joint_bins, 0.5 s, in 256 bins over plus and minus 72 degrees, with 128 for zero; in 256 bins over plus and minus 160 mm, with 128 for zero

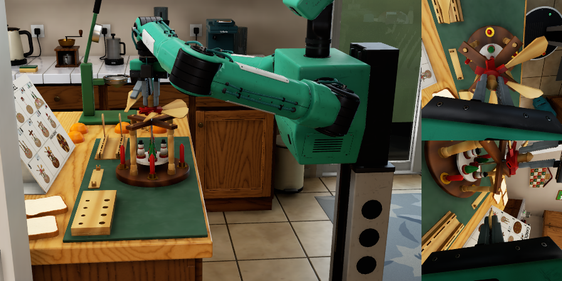R joints 81 62 -71 112 -69 44 59, 601 -165 209, 35 80 -48, 8 49 87, 2. L joints 109 18 -87 93 108 -98 -29, 546 3 235, 1 2 -100, -96 27 0, 20. Torso joints 644. Base. Camera 529 1628 632, -9 -95 -30, -100 10 1

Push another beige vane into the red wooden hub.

95 119 157 124 174 137 37 1 128 128 128 128 128 128 128 22 128 128 128 128
